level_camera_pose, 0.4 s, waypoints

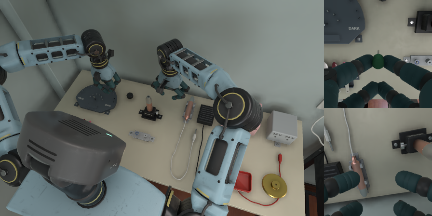R 18 712 542, 1 100 -1, -88 1 47, 33, tips 19 -24 109, 19 24 109, -19 24 109, -19 -24 109. L -225 692 567, 1 100 1, 95 -1 -31, 7, tips 18 12 130, 19 -11 131, -19 -5 130, -19 5 130. Base. Camera 901, -2 83 56, 100 2 0
R505678386501600499412501547033t500500500i500500500m500500500r500500500 L444673392501600501595499469007t500500500i500500500m500500500r500500500 B500500500

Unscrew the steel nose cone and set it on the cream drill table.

R485692397501600500418501557033 L419672394500600500595500469000t500481491i499530482m500527481r500473481 B500501500
